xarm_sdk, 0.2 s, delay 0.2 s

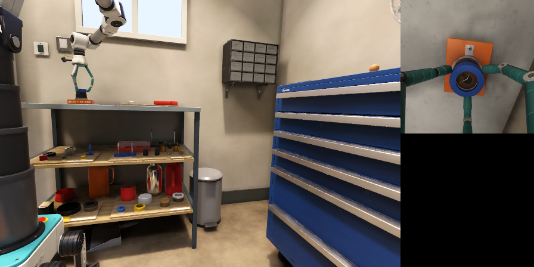R 649 -33 939, 0 0 -100, 97 -24 0, 60, tips 0 -37 199, 32 18 199, -31 19 199. Base. Camera -746 -489 849, 97 -21 -13, -21 -98 3
arm.set_servo_cartesian([649.1, -33.4, 938.6, 179.9, -0.3, 75.8])
arm.set_gripper_position(291)
arm.move_thumb(0.0, -36.6, 199.1)
arm.move_index(31.6, 17.7, 199.2)
arm.move_middle(-31.1, 18.7, 199.3)
base.move(0.0, 0.0, 0.0)

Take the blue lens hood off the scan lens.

arm.set_servo_cartesian([648.3, -33.6, 937.2, 180.1, 0.1, 18.0])
arm.set_gripper_position(344)
arm.move_thumb(0.0, -42.1, 199.1)
arm.move_index(35.7, 20.8, 199.3)
arm.move_middle(-36.1, 21.2, 199.3)
base.move(-0.1, 0.0, 0.0)
